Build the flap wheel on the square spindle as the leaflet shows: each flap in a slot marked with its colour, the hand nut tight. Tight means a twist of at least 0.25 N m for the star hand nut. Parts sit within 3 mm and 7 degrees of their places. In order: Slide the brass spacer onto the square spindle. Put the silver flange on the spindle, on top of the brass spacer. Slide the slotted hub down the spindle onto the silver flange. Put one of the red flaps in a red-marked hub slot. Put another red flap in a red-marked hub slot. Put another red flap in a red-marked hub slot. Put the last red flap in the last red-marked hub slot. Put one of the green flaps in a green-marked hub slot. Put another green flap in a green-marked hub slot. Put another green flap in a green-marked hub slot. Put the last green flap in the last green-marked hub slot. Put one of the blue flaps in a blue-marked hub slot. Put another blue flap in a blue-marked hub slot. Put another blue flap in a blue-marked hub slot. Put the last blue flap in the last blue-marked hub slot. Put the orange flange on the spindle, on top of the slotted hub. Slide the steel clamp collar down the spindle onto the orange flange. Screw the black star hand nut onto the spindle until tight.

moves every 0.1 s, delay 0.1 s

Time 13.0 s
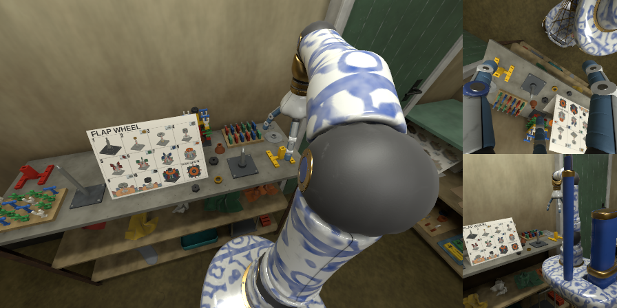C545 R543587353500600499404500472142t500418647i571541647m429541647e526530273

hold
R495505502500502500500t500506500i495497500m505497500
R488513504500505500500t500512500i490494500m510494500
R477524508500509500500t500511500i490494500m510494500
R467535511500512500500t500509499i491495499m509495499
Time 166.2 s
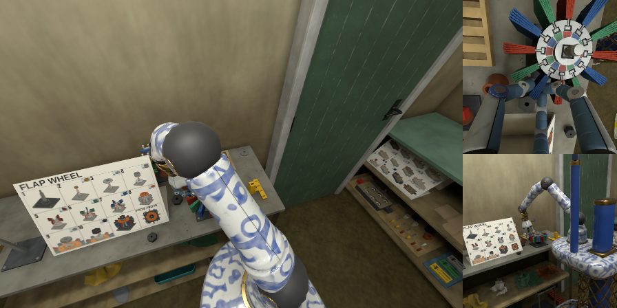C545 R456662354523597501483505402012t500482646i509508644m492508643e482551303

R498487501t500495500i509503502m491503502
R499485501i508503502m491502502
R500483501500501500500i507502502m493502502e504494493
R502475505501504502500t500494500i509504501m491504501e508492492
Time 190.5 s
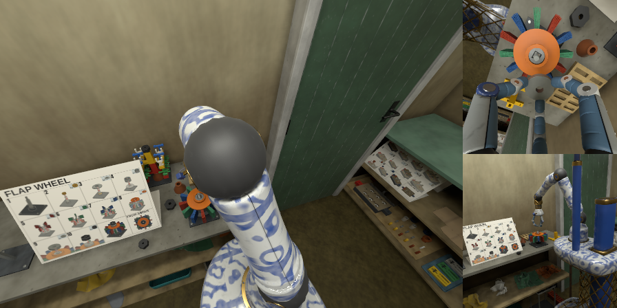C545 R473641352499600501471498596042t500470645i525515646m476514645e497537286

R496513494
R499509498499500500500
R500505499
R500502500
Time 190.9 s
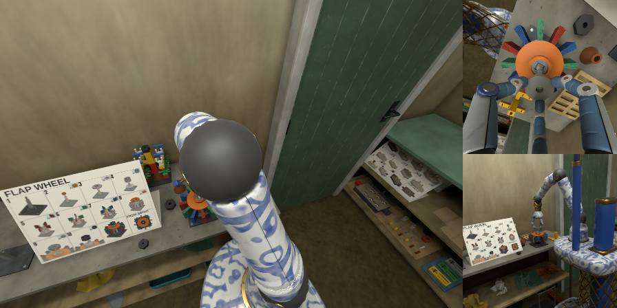C545 R471646349500600500471500596042t500470645i525515646m476514645e495537285

hold
hold
hold
R494502493502500500500
R488504487503500499500
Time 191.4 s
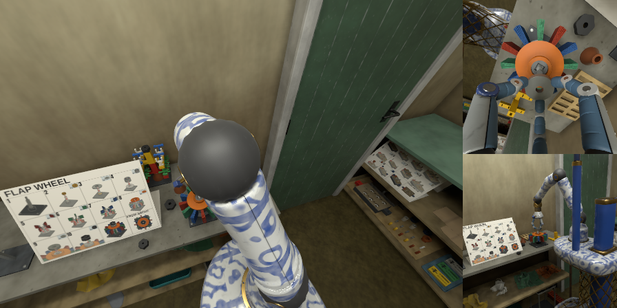C545 R471647349500600500471500596042t500470645i525515646m476514645e495538286

R489503488
R495502494501500499500
R499505498
R500507499
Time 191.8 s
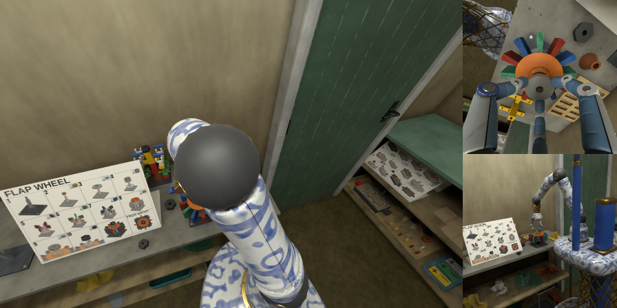C545 R467648345501600503471497596042t500470645i525515646m476514645e494537283

R500505500
hold
hold
hold
R500506500
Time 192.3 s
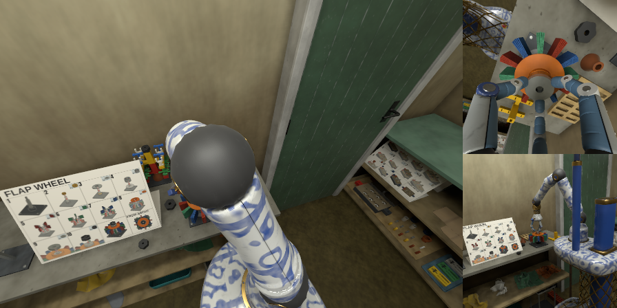C545 R467650345501600503471497596042t500470645i525515646m476514645e493538284

R500512500t500521492i473484486m527486486
R500511500t500508498i490494497m510495497
R501506501t500499500i500500501m500500501
R501502500t500499500i501500500m499500500e497501498
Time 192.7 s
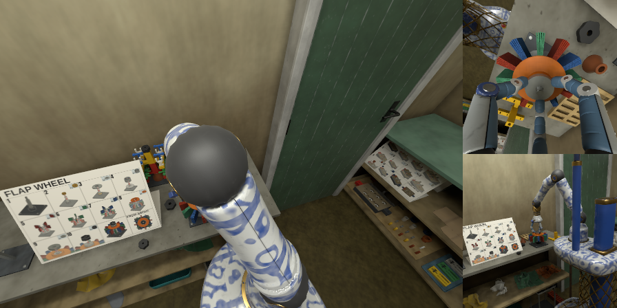C545 R467654345501600503471497596043t500470645i525515646m476514646e491539285

Rt500499499i501501499m499501499
Rt500498500i501501499m498501499
Rt500494500i505503500m494504500
R500499500t500492501i507504501m492504501
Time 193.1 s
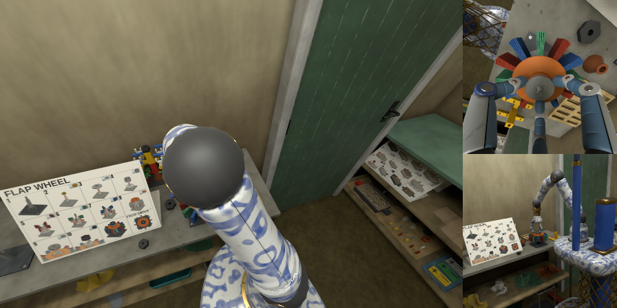C545 R467654345501600503471497596048t500467645i528516646m474515646e490539285

R500493500t500495501
R500485500t500499501i502501500m497501501
R497477500500492500500m499501500
R492472501499481500500
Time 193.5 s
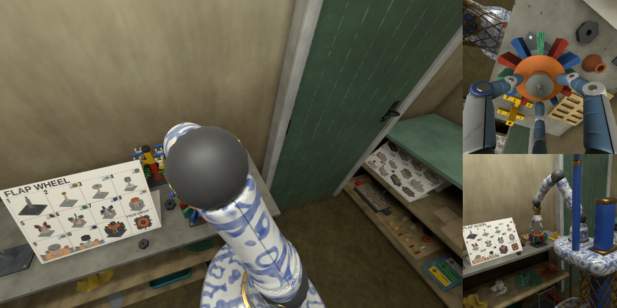C545 R467651345501600503471497596062t500461646i534520647m467519647e492538284

R478480503498467500500
R462495505498457501500t500499500
R447506507498451501500
R440509507498449502500
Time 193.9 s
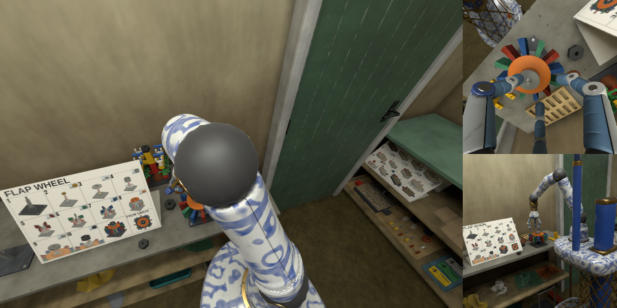C545 R458644346500600501433499575061t500462647i533519646m466520646e493538285

R444510506498449503500e470522520
R454512505499449504500
R469525504499449504500
R483541503500450505500
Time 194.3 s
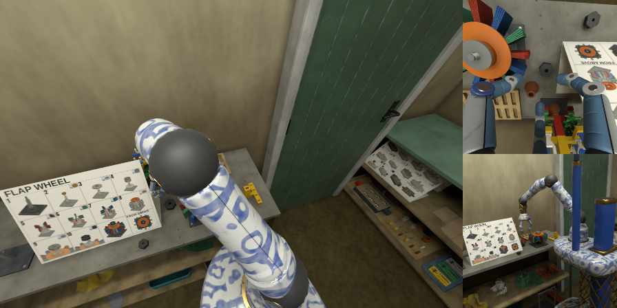C545 R436648349498600496401498510062t500461647i533519646m466520646e481547294

R493548502500457505500
R499545500500466504500
R501532500500479503500
R501518500500491502500
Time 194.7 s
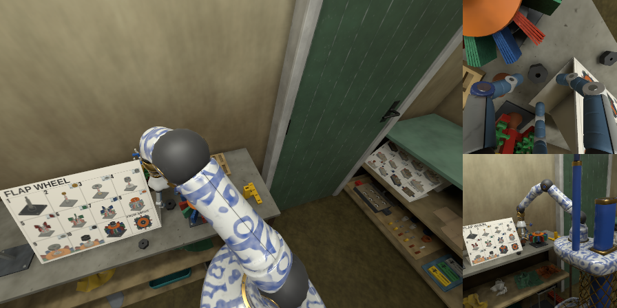C545 R431666349496600493414493449062t500461647i533519646m466520646e477555304

R500508500
hold
R500501500
hold
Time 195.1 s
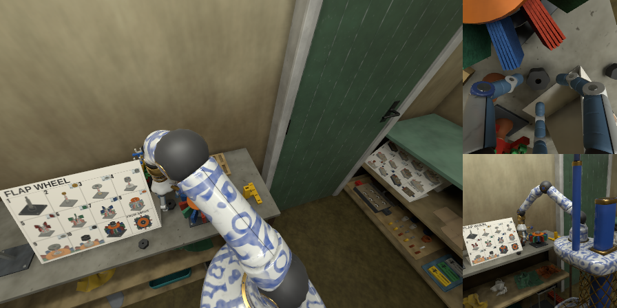C545 R431671349495600492419491443062t500461647i533519646m466520646e476557307

hold
R500515501501499500500t500504500i497498500m503498500
R499528501t500507498i491495498m509495498
R499525501500499500500t500502500i499499500m501499500
R500513500t500506499i493496498m507496498e494507502
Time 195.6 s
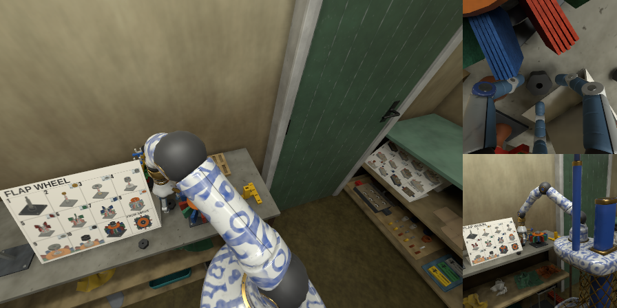C545 R431677349495600493419492442055t500464646i530518646m469518646e474560308

R501505499t500499501i503501501m498501501
Ri502501501m498501501
hold
Rt500502500i498499500m502499500
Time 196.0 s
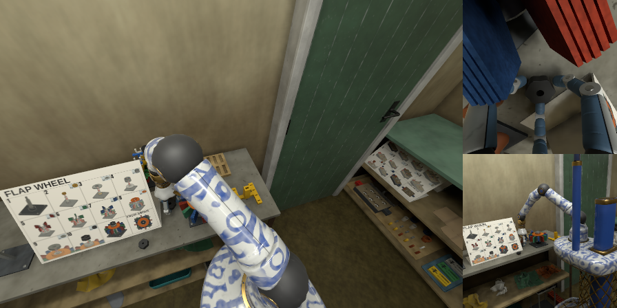C545 R431681349495600493419492441051t500466646i529517646m471517646e473562309

Rt500509500i496498500m505497500
R500500500t500505500m504497500
Rt500505500i496498500m504498500
Rt500501500i499499500m501499500
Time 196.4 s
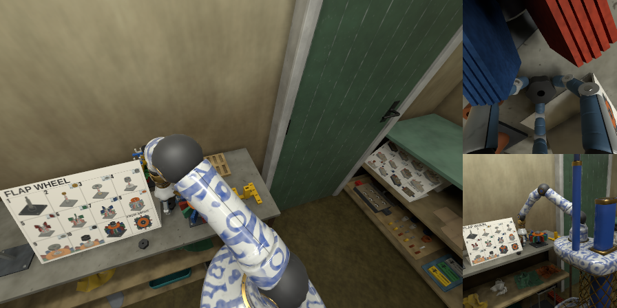C545 R431681349495600493419492441045t500471647i527516646m473516647e473562309

Rt500512496i486492494m514491494
Rt500523490i472484485m527484485
Rt500530484i465480477m535480477
Ri466481478
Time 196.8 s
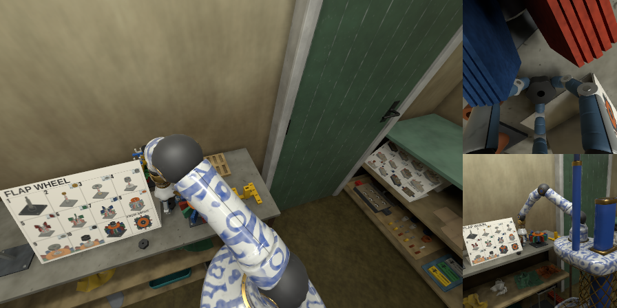C545 R431681349495600493419492442040t500473646i525514646m475514646e473562309

Rt500528486
Rt500527486
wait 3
R500493500
R501483501
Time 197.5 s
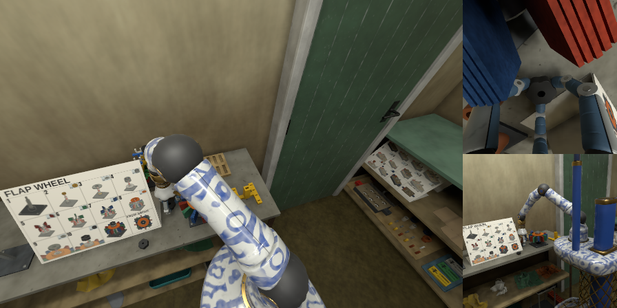C545 R431681349495600493419492442040t500474645i525514645m476515645e473562309

R507466507
R514451512500497500500
R518440514501482501500
R521437511502467501500m533479478
